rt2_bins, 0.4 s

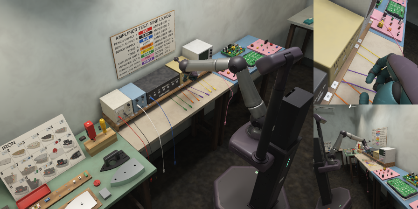R 643 5 941, 28 7 -96, 1 -100 -7, 8, tips 17 30 106, 18 64 108, 6 43 74, -10 40 66, -21 39 60. Base. Camera -482 1159 2113, 60 -46 -65, -65 -76 -6

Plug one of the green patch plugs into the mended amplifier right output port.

0 128 128 128 128 128 128 233 128 128 128 128 128 128 128 128 128 128 128 128 128 128 128 128 196 128
